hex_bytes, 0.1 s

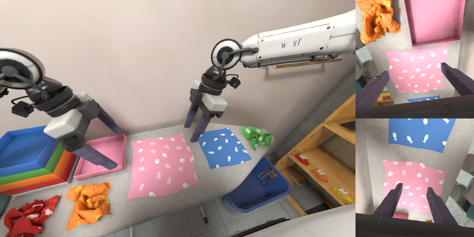R 48 323 290, -25 97 -6, 26 0 -97, 60. L -204 319 227, 29 96 6, -25 1 97, 128. Base. Head -15 42. Camera 1363, 0 67 74, 100 0 0

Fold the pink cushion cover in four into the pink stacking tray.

8008008008008008008827FC8038137F78247F4000800800800800800
